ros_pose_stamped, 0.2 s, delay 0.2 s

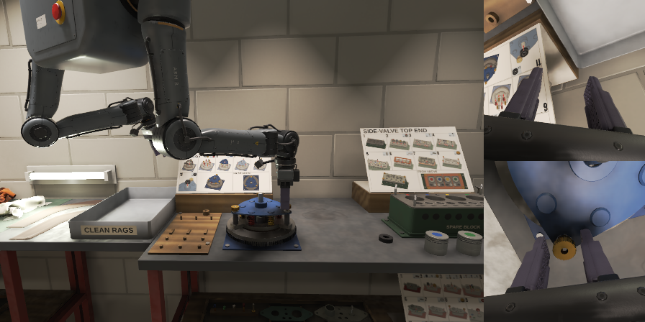R 382 -379 123, 0 0 -100, 91 42 0, 40. L 365 198 259, 32 -5 -95, 14 99 0, 52. Base. Camera -397 -722 419, 82 54 -18, 55 -84 -2
right_pose: {position: {x: 0.3822, y: -0.3789, z: 0.1227}, orientation: {x: 0.537, y: 0.844, z: 0.001, w: 0.001}}
right_gripper: {position: 0.0398}
left_pose: {position: {x: 0.3654, y: 0.1982, z: 0.2592}, orientation: {x: 0.070, y: 0.984, z: -0.014, w: 0.164}}
left_gripper: {position: 0.0525}
base: {forward: 0.0000, left: 0.0000, turn_left: 0.000}

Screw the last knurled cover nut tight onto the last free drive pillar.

right_pose: {position: {x: 0.3851, y: -0.3857, z: 0.1179}, orientation: {x: 0.537, y: 0.844, z: 0.001, w: 0.002}}
left_pose: {position: {x: 0.3655, y: 0.1983, z: 0.2593}, orientation: {x: 0.070, y: 0.984, z: -0.013, w: 0.164}}
